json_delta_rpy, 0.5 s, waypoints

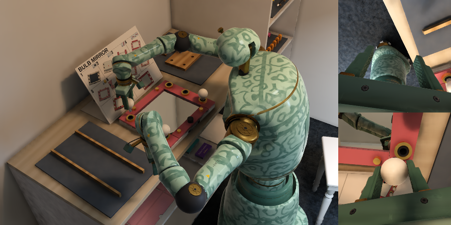R 635 -30 891, -2 1 -100, 9 100 1, 42. L 425 315 929, 1 0 -100, 49 -87 1, 72. Base. Camera 97 1177 2029, 21 -70 -68, -97 -24 -5

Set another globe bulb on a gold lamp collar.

{"right": {"position": {"x": -3.9, "y": 14.4, "z": -4.6}, "rotation": {"roll": 0.3, "pitch": -0.5, "yaw": 0.0}, "grip": 0.30}, "left": {"position": {"x": 0.0, "y": -0.2, "z": 0.0}}, "base": {"forward": 0.2, "left": -0.1, "turn_left": 0.0}}
